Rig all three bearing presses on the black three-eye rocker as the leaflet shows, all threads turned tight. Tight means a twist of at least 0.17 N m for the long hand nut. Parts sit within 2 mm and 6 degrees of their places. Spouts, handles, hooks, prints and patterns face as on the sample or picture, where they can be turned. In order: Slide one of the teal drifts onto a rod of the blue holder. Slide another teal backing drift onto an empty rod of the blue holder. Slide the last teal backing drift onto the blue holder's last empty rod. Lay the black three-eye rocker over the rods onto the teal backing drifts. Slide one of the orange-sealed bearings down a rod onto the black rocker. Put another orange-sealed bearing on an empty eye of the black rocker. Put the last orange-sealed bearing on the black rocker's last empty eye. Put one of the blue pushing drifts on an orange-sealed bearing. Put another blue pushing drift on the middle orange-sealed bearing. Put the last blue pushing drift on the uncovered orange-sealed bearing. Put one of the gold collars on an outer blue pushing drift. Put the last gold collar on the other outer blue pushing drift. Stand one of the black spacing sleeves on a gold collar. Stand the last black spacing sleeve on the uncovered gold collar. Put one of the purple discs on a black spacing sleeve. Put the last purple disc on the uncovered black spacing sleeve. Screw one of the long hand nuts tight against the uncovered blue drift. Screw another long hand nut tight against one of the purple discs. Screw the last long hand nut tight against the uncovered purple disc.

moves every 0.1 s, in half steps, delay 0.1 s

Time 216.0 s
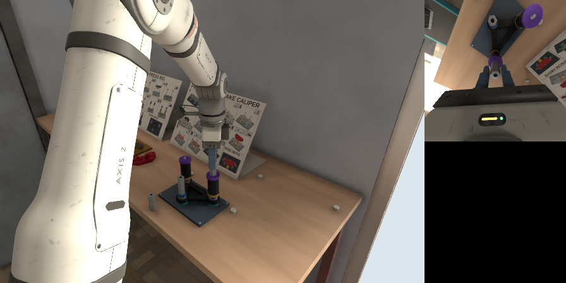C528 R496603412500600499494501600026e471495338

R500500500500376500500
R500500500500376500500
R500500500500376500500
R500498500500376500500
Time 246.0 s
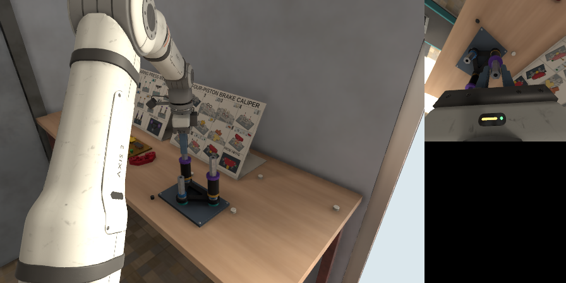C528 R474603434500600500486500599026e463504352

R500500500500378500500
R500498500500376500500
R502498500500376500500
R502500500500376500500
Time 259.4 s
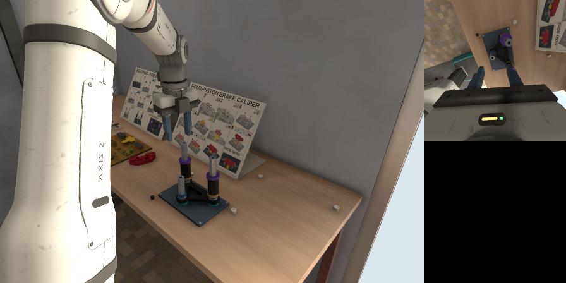C528 R472584419500600499581500559050e461492334

done
